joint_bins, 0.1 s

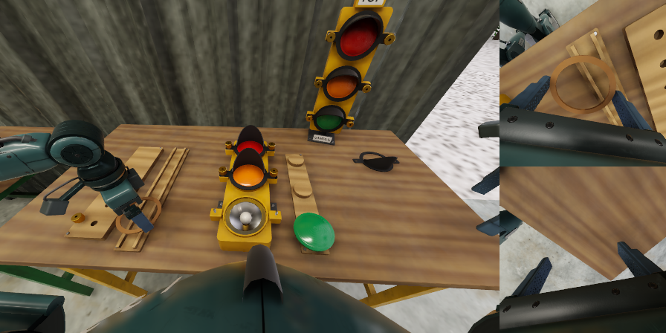R joints 124 95 -107 116 -84 107 -30, 320 -449 1023, -1 1 -100, 79 -61 -1, 110. L joints 99 78 -102 133 90 -87 13, 321 295 935, 0 0 -100, 67 75 0, 103. Torso joints 376. Base. Head 3 44. Camera 111 5 1308, 72 4 -69, 5 -100 0

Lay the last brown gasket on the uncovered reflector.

128 128 128 128 128 128 128 255 133 113 128 129 134 128 143 232 127 128 128 128 128 128
